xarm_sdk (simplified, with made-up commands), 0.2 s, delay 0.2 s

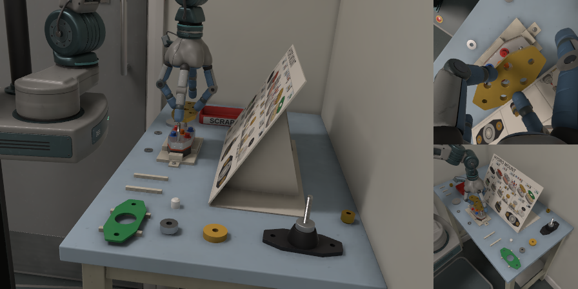R 376 38 123, 0 0 -100, 99 -14 0, 38, tips 0 -29 156, 98 0 156, 0 28 156, -98 0 156. Base. Camera 395 -987 430, 6 93 -37, 100 -3 7
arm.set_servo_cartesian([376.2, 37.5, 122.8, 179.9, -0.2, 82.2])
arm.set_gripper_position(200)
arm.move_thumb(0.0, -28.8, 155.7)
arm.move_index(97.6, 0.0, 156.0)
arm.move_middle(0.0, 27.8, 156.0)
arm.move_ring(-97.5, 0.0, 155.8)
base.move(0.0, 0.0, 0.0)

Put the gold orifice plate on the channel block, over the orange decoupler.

arm.set_servo_cartesian([369.7, 37.1, 107.6, 180.0, -0.1, 82.0])
arm.set_gripper_position(122)
arm.move_thumb(0.0, -16.0, 149.9)
arm.move_index(97.5, 0.0, 156.1)
arm.move_middle(0.0, 6.7, 145.9)
arm.move_ring(-97.1, 0.0, 156.0)
base.move(0.1, 0.0, 0.0)
